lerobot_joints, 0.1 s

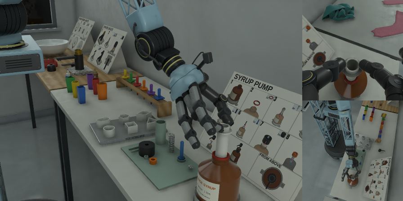R joints 52 40 -1 114 24 -27 78, 514 -674 245, 32 -72 -61, -91 -41 0, 24, tips 0 -25 175, 30 94 177, 0 22 178, -30 95 176. Torso joints 619. Camera 40 -1246 576, 41 84 -36, 90 -44 0
{"j1.pos": 51.6, "j2.pos": 40.5, "j3.pos": -1.0, "j4.pos": 113.5, "j5.pos": 23.5, "j6.pos": -27.2, "j7.pos": 77.7, "grip.pos": 16, "thumb_x.pos": 0.0, "thumb_y.pos": -24.9, "thumb_z.pos": 175.5, "index_x.pos": 30.3, "index_y.pos": 94.5, "index_z.pos": 176.7, "middle_x.pos": 0.0, "middle_y.pos": 22.2, "middle_z.pos": 177.6, "ring_x.pos": -30.3, "ring_y.pos": 94.7, "ring_z.pos": 176.2, "t1.pos": 619.2}

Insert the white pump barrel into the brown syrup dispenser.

{"j1.pos": 52.2, "j2.pos": 42.7, "j3.pos": -0.2, "j4.pos": 113.2, "j5.pos": 22.6, "j6.pos": -29.1, "j7.pos": 78.5, "grip.pos": 6, "thumb_x.pos": 0.0, "thumb_y.pos": -18.7, "thumb_z.pos": 173.4, "index_x.pos": 30.3, "index_y.pos": 94.0, "index_z.pos": 177.3, "middle_x.pos": 0.0, "middle_y.pos": 13.4, "middle_z.pos": 174.5, "ring_x.pos": -30.3, "ring_y.pos": 94.5, "ring_z.pos": 176.2, "t1.pos": 619.1}
